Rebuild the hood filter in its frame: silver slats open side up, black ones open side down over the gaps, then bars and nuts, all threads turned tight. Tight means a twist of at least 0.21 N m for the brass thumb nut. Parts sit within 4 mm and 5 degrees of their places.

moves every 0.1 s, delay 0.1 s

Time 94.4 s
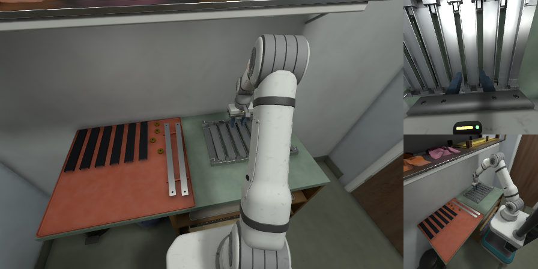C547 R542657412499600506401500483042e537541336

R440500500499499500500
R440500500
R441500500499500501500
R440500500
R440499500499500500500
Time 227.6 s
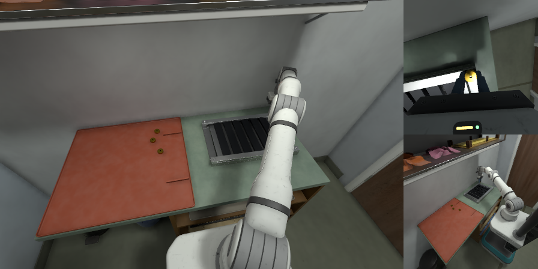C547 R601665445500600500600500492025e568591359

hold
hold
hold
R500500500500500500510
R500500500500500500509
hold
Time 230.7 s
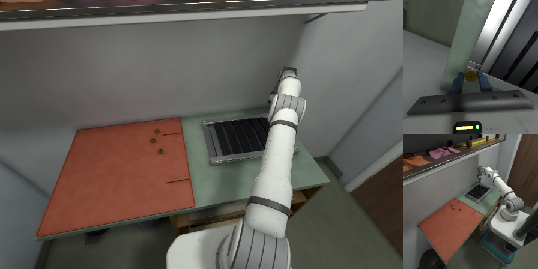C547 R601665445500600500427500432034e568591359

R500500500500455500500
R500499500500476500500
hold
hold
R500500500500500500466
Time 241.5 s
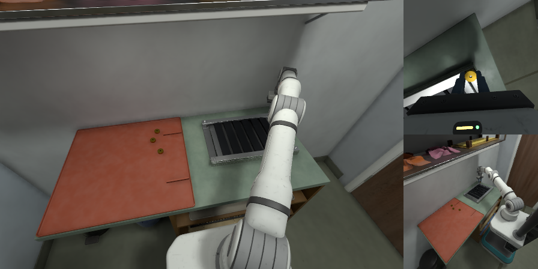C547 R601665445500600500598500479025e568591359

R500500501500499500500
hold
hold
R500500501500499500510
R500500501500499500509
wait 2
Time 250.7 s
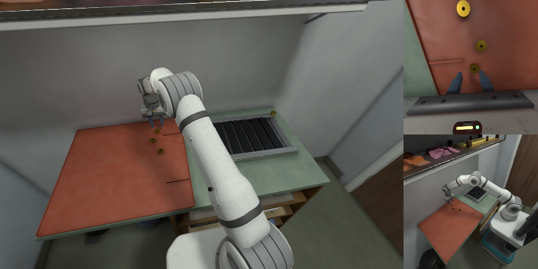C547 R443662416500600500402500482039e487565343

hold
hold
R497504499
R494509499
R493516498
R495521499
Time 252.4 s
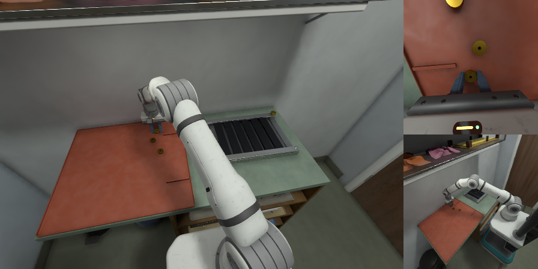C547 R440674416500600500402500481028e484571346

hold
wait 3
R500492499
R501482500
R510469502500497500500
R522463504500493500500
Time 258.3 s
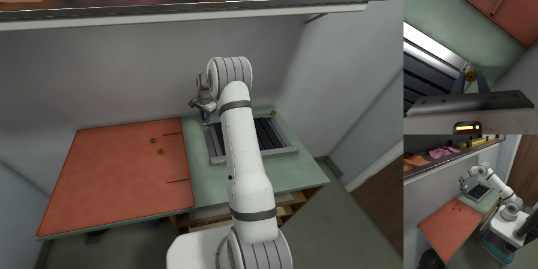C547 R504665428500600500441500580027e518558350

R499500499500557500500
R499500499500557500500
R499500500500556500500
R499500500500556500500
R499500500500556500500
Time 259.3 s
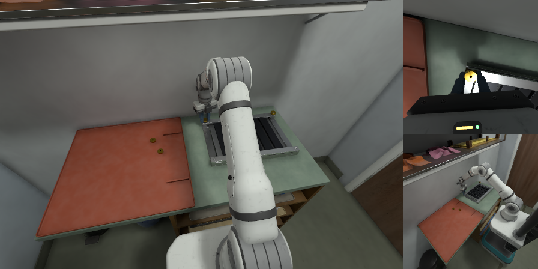C547 R504665428500600500592500538027e518558350

hold
hold
R500500500500500500510
R500500500500500500507
hold
hold
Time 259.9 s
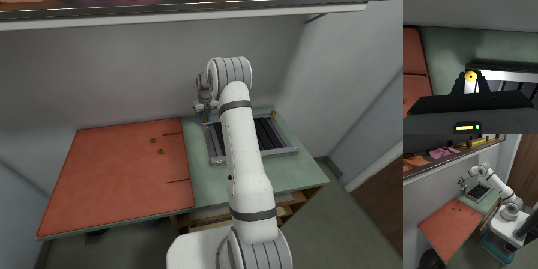C547 R504665428500600500595500532032e518558350

R500500500500496500500
R500499500500477500500
R500499501500456500500
R500498501500443500500
R500499500500441500500
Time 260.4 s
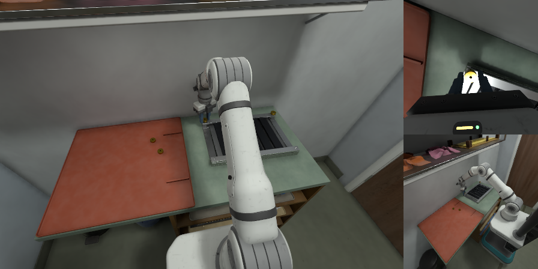C547 R504665428500600500575500566034e518558350

R500499499500441500500
R500500499500441500500
R500500500500441500500
R500500500500441500500
R500500500500441500500
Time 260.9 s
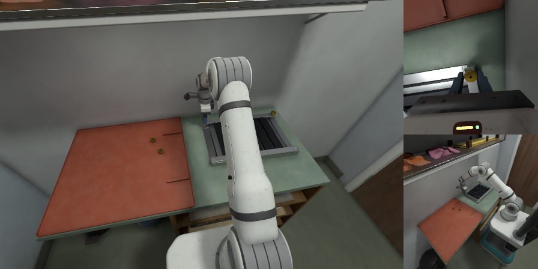C547 R504665428500600500482500598034e518558350

R500500500500441500500
R500500500500441500500
R500500500499441500500
R500499500499441500500
R500499500500441500500
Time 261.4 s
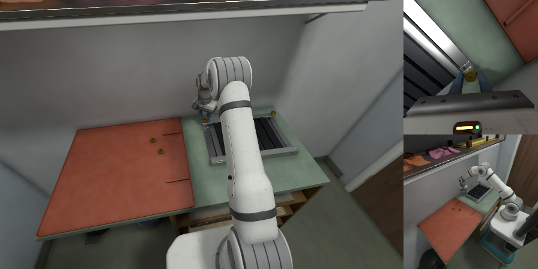C547 R504665428500600500407500536034e518557350

R500500500500440500500
R500500499500440500500
R500500500500441500500
R500499500500441500500
R500499500500441500500
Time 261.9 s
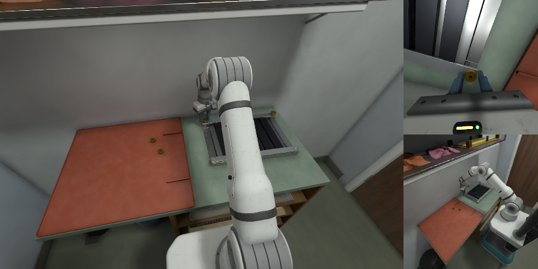C547 R504665428499600500421500439034e518558350

R500500499500441500500
R500500500500441500500
R501500500500441500500
R500500500500441500500
R500500499500441500500
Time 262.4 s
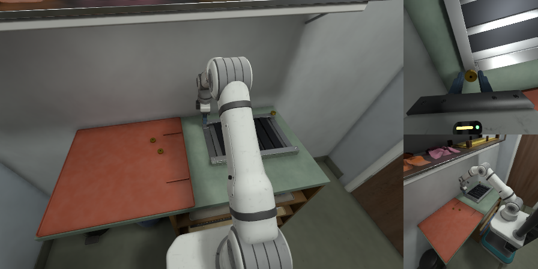C547 R504665428499600500521500402034e518558350

R500499499500441500500
R500499500500445500500
R500500500500464500500
R500500500500484500500
hold
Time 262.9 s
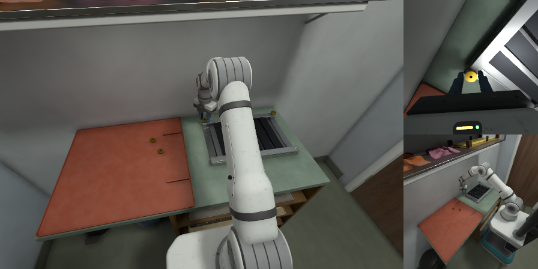C547 R504665428500600500581500441034e518558350

R500499500500500500466
R500500500
hold
hold
hold
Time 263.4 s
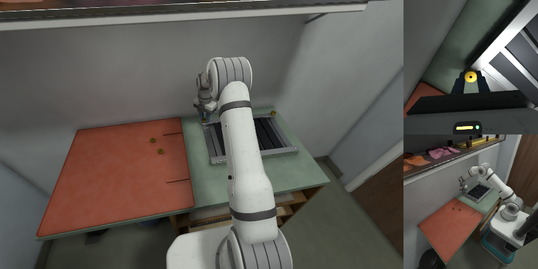C547 R504665428500600499581500442026e518558350

hold
R500500500500504500500
R500500500500523500500
R500500500500544500500
R500500500500556500500
R500500500500558500500
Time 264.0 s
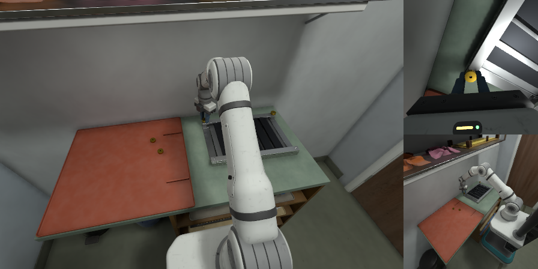C547 R504665428500600499552500415025e518558350

R500500500500559500500
R500500500500559500500
R500500500500559500500
R500500500500559500500
R500500500500560500500
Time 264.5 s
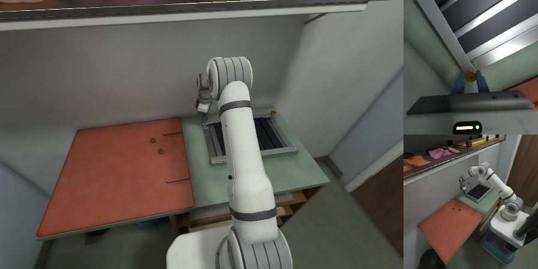C547 R504665428499600500465499406025e518558350

R500500500500560500500
R500500500500559500500
R500500500500559500500
R500500500500559500500
R500500500500559500500
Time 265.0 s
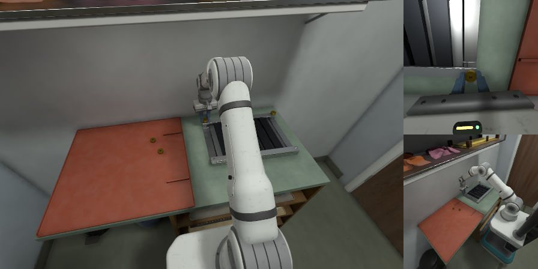C547 R504665428499600500402499482025e518557350

R500500500500559500500
R500500500500559500500
R500500500500559500500
R500500500500559500500
R500500500500560500500
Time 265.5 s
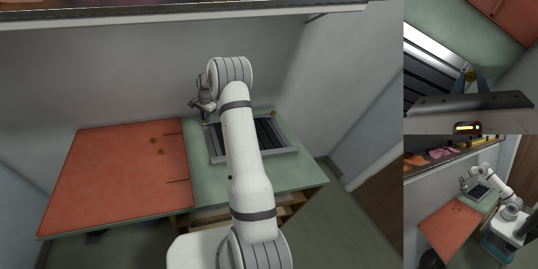C547 R504665428500600500433500574025e518557350

R500500500500560500500
R500500500500559500500
R500500500500559500500
R500500500500559500500
R500500500500559500500
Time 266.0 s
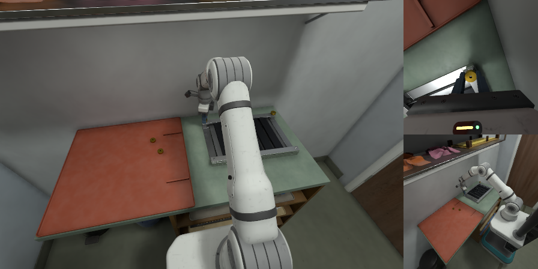C547 R504665428500600500529500596025e518558350

R500500500500559500500
R500500500500556500500
R500500500500537500500
hold
hold
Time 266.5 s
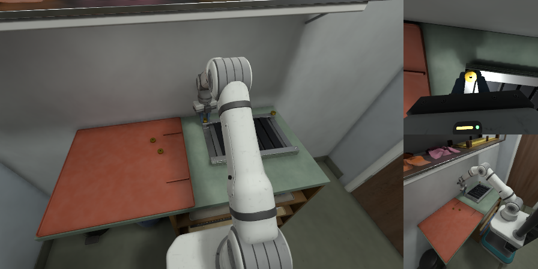C547 R504665428500600500594500535025e518558350

hold
R500500500500500500510
R500500500500500500509
hold
hold
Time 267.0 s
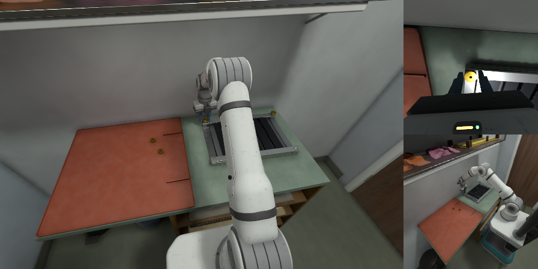C547 R504665428500600500594500533034e518558350

R500499500500488500500
R500499500500468500500
R500499500500451500500
R500500499500444500500
R500500500500443500500
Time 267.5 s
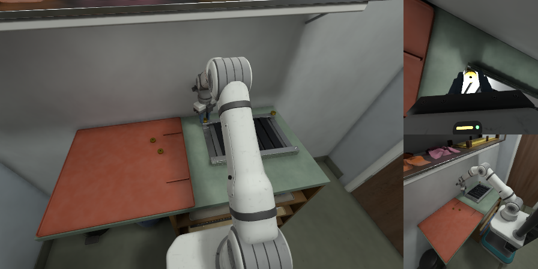C547 R504665428500600500569500572034e518558350

R500500500500443500500
R500500500500444500500
R500500499500444500500
R500499500500443500500
R500499500499443500500
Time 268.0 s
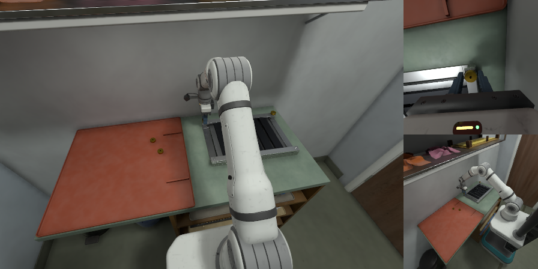C547 R504665428500600501478499598034e518557350

R500500500499443500500
R500500500500444500500
R500500500500444500500
R500499500500443500500
R500500500500443500500
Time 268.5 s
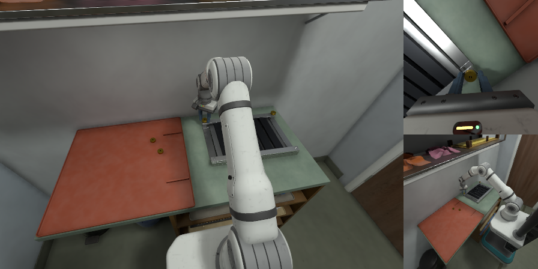C547 R504665428500600500407500536034e518558350

R500500500500443500500
R500500499500444500500
R500500499500444500500
R500500500500443500500
R500499500500443500500
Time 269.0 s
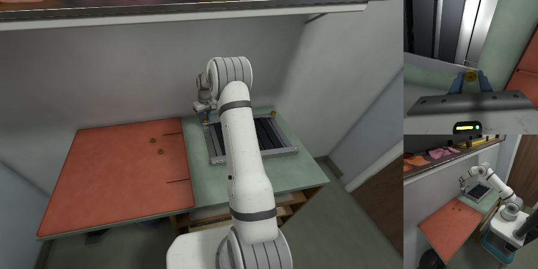C547 R504665428499600500418500443034e518558350

R500500500500443500500
R500500500500444500500
R501500500500444500500
R500499500500443500500
R500499499500443500500
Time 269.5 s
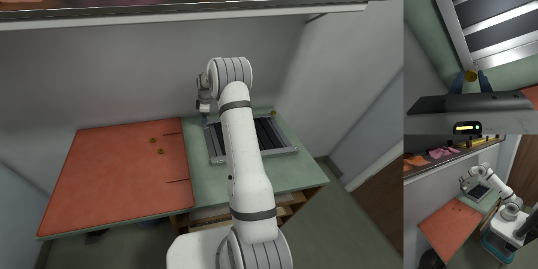C547 R504665428499600500502500400034e518558350

R500500499500443500500
R500500500500443500500
R500500500500443500500
R500499500500455500500
R500499499500476500500
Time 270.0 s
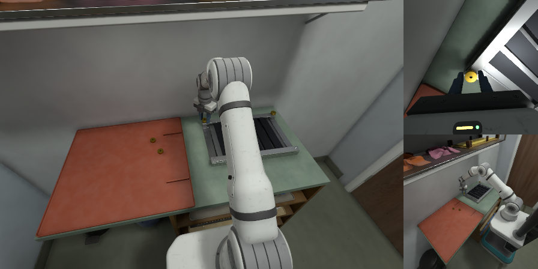C547 R504665428500600499584500446034e518558350

R500499500
R500500500
R500500500500501500466
hold
hold
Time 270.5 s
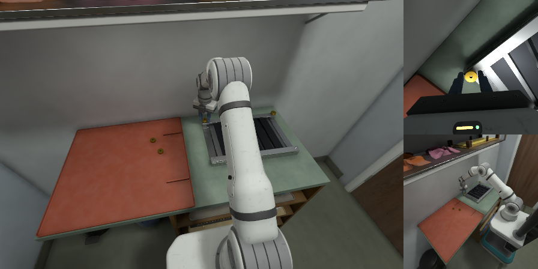C547 R504665428500600499590500456029e518558350

hold
hold
hold
R500500500501512500500
R500500500501532500500
R500500500500549500500
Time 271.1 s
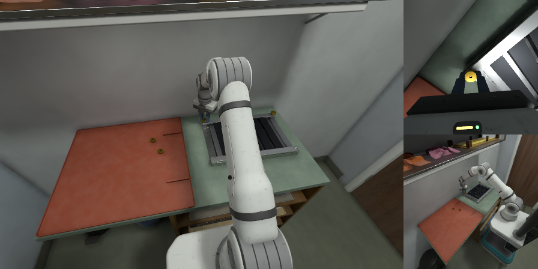C547 R504665428500600500585500447025e518558350

R500500500500556500500
R500500500500557500500
R500500500500556500500
R500500500500556500500
R500500500500557500500
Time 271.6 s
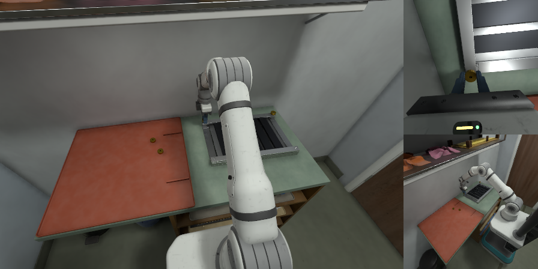C547 R504665428500600500506500400025e518558350

R500500500500557500500
R500500500500557500500
R500500500500557500500
R500500500500557500500
R500500500500556500500
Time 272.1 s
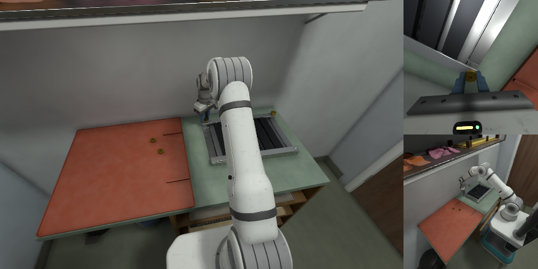C547 R504665428499600500420499440025e518558350

R500500500500556500500
R500500500500557500500
R500500500500557500500
R500500500500557500500
R500500500500557500500
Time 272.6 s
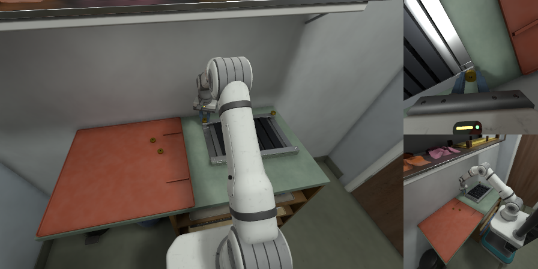C547 R504665428499600500406499533025e518558350

R500500500500557500500
R500500500500556500500
R500500500500556500500
R500500500500557500500
R500500500500557500500
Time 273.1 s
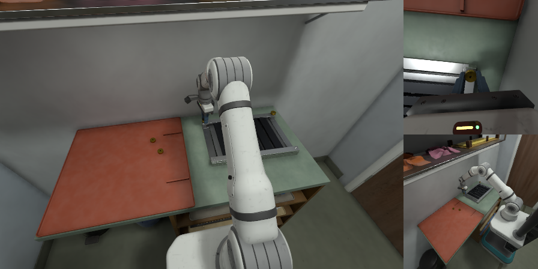C547 R504665428500600500475500597025e518558350

R500500500500557500500
R500500500500557500500
R500500500500557500500
R500500500500557500500
R500500500500556500500
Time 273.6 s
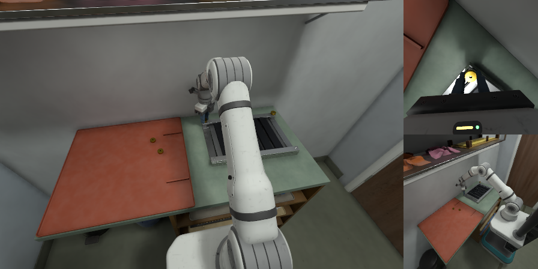C547 R504665428500600500567500574025e518558350

R500500500500545500500
R500500500500524500500
hold
hold
R500500500500500500510
R500500500500500500509
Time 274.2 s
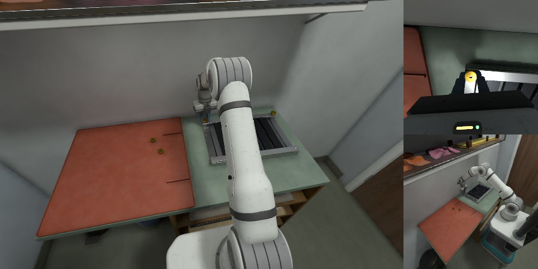C547 R504665428500600500594500533025e518558350

hold
hold
R500499500500496500500
R500499500500478500500
R500500500500458500500
